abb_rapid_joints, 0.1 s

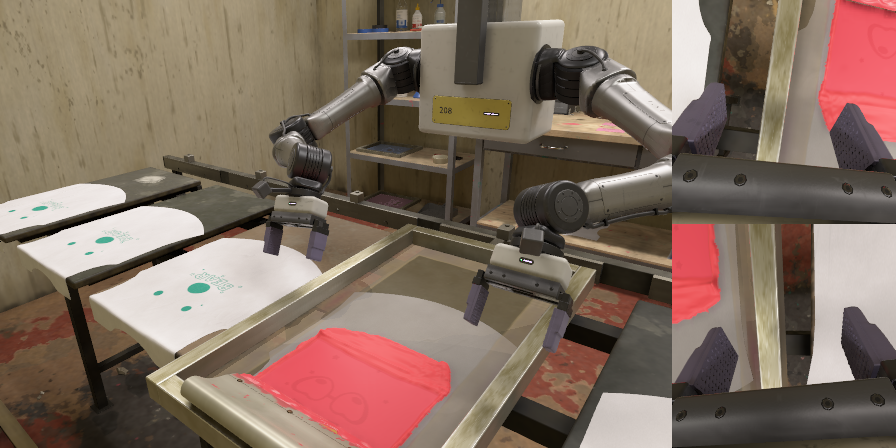R joints 64 23 -69 84 -136 71 52, 660 -71 106, 51 16 -84, 13 -99 -11, 94. L joints 64 50 -69 85 -131 56 41, 684 361 122, 64 1 -77, 2 -100 0, 94. Torso joints 441. Camera 1243 550 500, -70 -61 -37, -65 76 -4
T_ROB_R: MoveAbsJ [63.6,22.5,-69.5,83.9,-135.7,70.9,52.3], vmax, fine, tool0;
T_ROB_R: g_MoveTo 94.0;
T_ROB_L: MoveAbsJ [63.6,50.2,-69.2,84.7,-131.3,55.7,40.6], vmax, fine, tool0;
T_ROB_L: g_MoveTo 94.0;
Set_torso [441.3];

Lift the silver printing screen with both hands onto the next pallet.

T_ROB_R: MoveAbsJ [68.1,19.3,-76.5,80.8,-139.7,70.0,60.0], vmax, fine, tool0;
T_ROB_L: MoveAbsJ [63.5,50.2,-69.3,84.6,-131.4,55.6,40.7], vmax, fine, tool0;
Set_torso [442.7];
